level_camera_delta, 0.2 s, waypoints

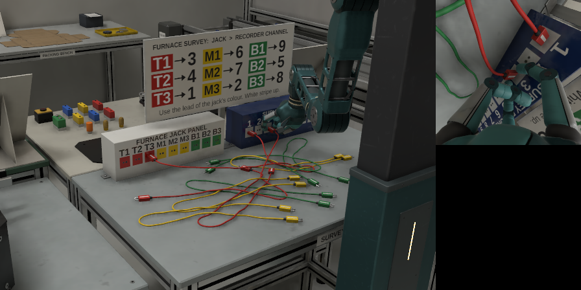R 202 674 1754, -42 72 56, -43 -70 57, 37, tips 0 29 106, 22 13 153, -22 13 154. Base. Camera 730, 1 39 92, 100 -3 0

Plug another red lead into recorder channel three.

R508500486500502500501t500500500i500500500m500500500 B500500500
